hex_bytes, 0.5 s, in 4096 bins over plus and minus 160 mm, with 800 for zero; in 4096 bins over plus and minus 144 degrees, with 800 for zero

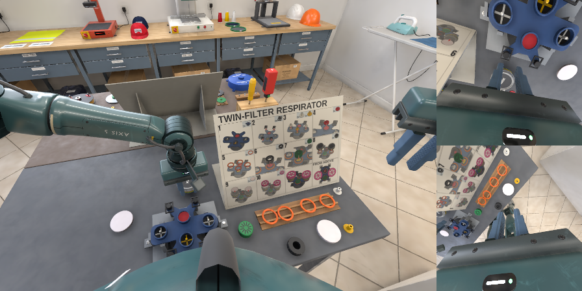R 330 254 221, 0 100 0, 92 0 -38, 21. L -84 469 297, 0 100 0, -95 0 -30, 26. Base. Head 0 45. Camera 571, 0 70 71, 100 0 0

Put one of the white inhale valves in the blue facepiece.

800800800800800800CF51F88528CE803803868C3C800800800800800
